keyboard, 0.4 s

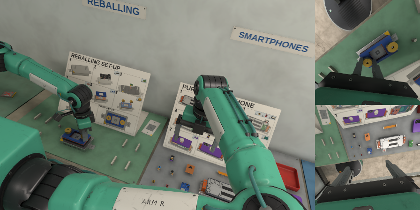R 179 537 511, 0 100 0, 95 0 -33, 110. L -231 735 687, 0 100 0, -43 0 90, 27. Base. Camera 793, 7 61 79, 99 -11 0

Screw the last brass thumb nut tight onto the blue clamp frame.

L> a1 e14 z15
